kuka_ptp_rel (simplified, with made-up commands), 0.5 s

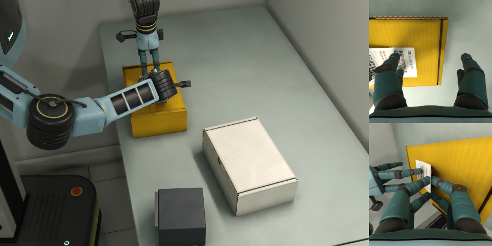R joints 72 38 -88 83 -54 56 -74, 490 -22 109, -14 76 -64, 11 -63 -77, 0, tips 19 -5 130, 19 6 130, -19 6 130, -19 -6 130. L joints 84 32 -94 97 84 -87 -15, 468 108 102, -1 5 -100, -16 98 5, 112, tips 19 66 131, 19 -66 131, -19 -66 131, -19 66 131. Torso joints 678. Base. Camera 576 -1136 1003, 0 73 -68, 100 -1 -1

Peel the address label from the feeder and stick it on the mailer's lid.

R: PTP_REL {A1 -0.07, A2 -0.26, A3 0.08, A4 -0.63, A5 0.19, A6 0.30, A7 -0.29}
L: PTP_REL {A1 -1.13, A2 0.29, A3 -0.54, A4 -0.57, A5 -0.95, A6 1.05, A7 -0.65}
